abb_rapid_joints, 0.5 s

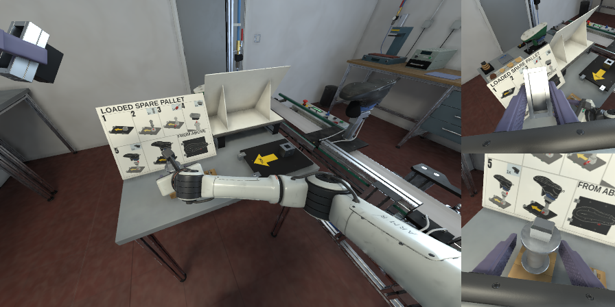R joints 63 1 -86 85 -164 61 65, 563 175 76, 70 41 -59, 50 -87 -1, 82. L joints 86 63 -23 115 -93 100 27, 466 296 481, 77 -28 -57, -34 -94 0, 40. Torso joints 364. Base. Head -5 41. Camera 154 -7 521, 75 -6 -66, -8 -100 0
T_ROB_R: MoveAbsJ [63.4,0.9,-85.7,85.1,-163.9,61.3,65.3], vmax, fine, tool0;
T_ROB_R: g_MoveTo 81.7;
T_ROB_L: MoveAbsJ [85.9,63.2,-23.4,114.9,-92.8,99.9,26.6], vmax, fine, tool0;
T_ROB_L: g_MoveTo 39.8;
Set_torso [364.2];
Set_base [0.0,0.0,0.0];
Set_head [-4.6,41.3];

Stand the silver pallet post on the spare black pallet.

T_ROB_R: MoveAbsJ [63.3,0.8,-85.6,84.9,-164.0,61.1,65.3], vmax, fine, tool0;
T_ROB_R: g_MoveTo 41.7;
T_ROB_L: MoveAbsJ [85.9,63.3,-23.3,114.9,-92.8,99.9,26.7], vmax, fine, tool0;
T_ROB_L: g_MoveTo 29.7;
